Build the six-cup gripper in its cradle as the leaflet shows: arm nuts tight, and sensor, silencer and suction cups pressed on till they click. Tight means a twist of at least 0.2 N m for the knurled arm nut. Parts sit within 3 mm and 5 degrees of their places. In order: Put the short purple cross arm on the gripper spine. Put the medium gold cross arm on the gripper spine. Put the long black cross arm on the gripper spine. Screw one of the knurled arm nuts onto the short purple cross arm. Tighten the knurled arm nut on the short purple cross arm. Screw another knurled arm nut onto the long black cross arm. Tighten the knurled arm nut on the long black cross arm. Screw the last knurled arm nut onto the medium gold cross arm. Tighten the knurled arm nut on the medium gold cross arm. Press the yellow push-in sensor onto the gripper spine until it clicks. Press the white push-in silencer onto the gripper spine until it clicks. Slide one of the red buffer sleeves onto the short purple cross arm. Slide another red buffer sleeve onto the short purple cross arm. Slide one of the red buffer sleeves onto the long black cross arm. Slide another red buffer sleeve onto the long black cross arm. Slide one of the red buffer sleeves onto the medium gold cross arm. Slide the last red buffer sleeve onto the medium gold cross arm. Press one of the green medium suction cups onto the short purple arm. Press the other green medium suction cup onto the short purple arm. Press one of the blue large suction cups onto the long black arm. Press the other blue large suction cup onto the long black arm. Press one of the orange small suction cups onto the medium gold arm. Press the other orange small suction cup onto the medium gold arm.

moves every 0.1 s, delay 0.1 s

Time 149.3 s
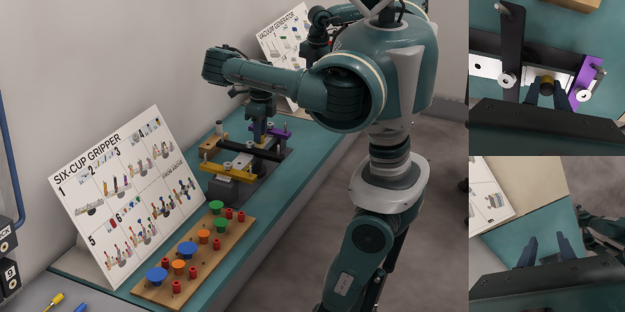C531 R564722736500600500579500439039e638660748 L517742678500600500546500589025e492658614

L501511500
L500500500
hold
hold
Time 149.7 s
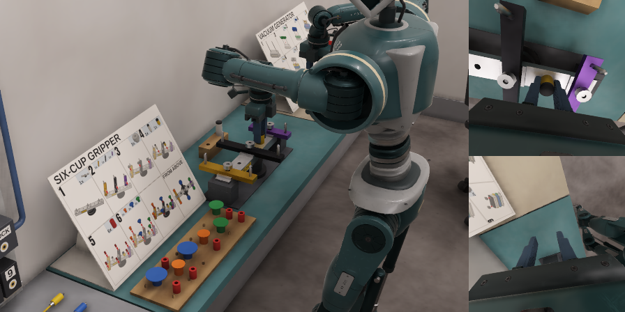C531 R564722736500600500579500439039e638661748 L517742678500600500546500589025e492658614

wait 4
L501498500
hold
hold
hold
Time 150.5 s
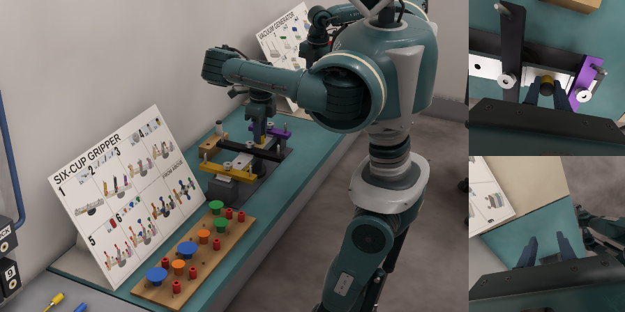C531 R564722736500600500579500439039e638661748 L517742678500600500546500589025e492658614

hold
hold
L500500500
hold
hold
hold
L500500500500500500513
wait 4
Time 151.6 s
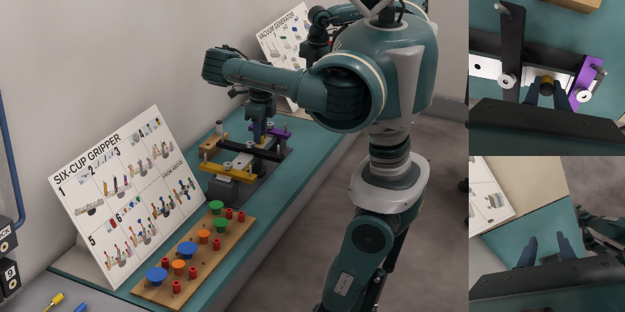C531 R564722736500600500579500439039e638661748 L517742678500600500546500589025e492658614

hold
hold
hold
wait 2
L500490500
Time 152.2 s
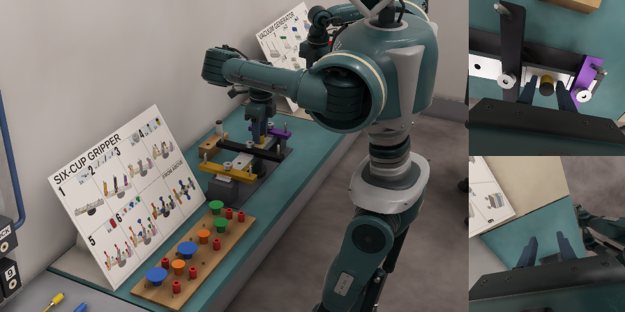C531 R564722736500600500579500439039e638661748 L517742678500600500546500589038e492658614

L500479500
L498465502500500501500
L495459506500500502500
L484463514502500505500
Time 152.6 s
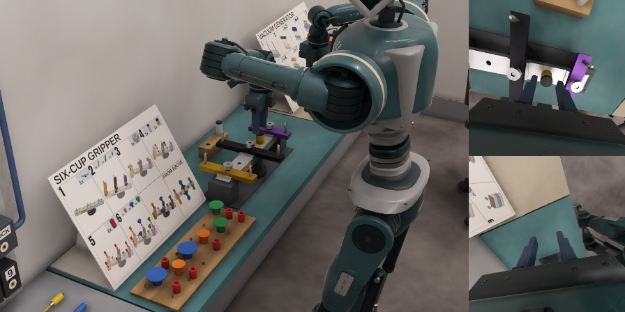C531 R564722736500600500579500439039e638661748 L516734678500600501546500589038e491653613

L473474523504500507497
L461491533505500509500
L454506539506500511500
L454517539506500512500
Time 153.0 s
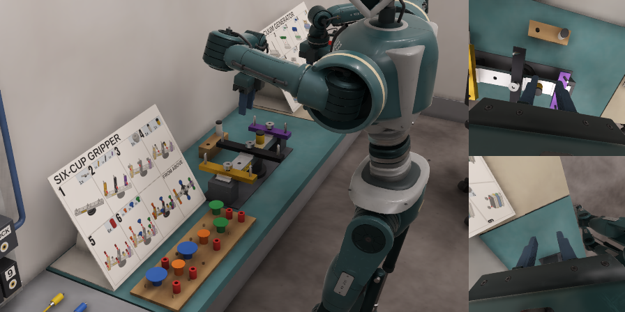C531 R564722736500600500579500439039e638661748 L506723687490599505546500589035e493648615

L458520536506500512500
L466521528506500511500
L475521521505500509497
L486519512504500506500
